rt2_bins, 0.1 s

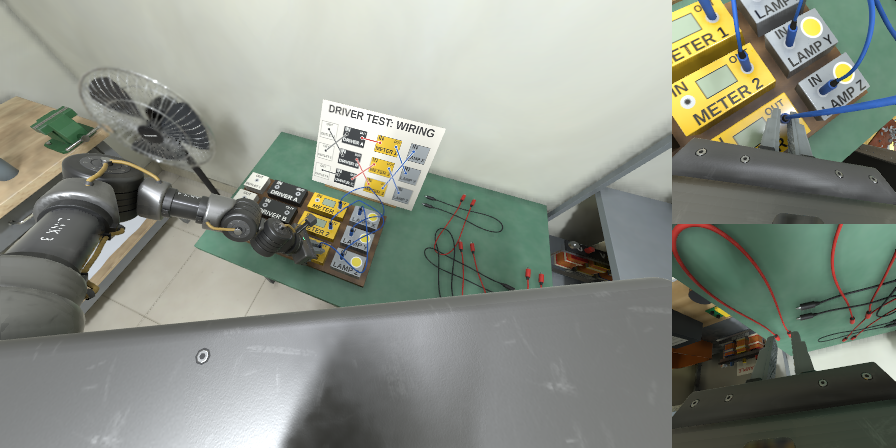R 130 -564 91, 55 -35 -75, 56 83 3, 21. L 401 22 66, 17 -53 -83, -96 -30 -1, 11. Base. Camera 113 -5 733, 49 -5 -87, -9 -100 0

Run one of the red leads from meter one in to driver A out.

0 127 128 128 128 129 128 207 128 128 128 128 128 128 255 128 128 128
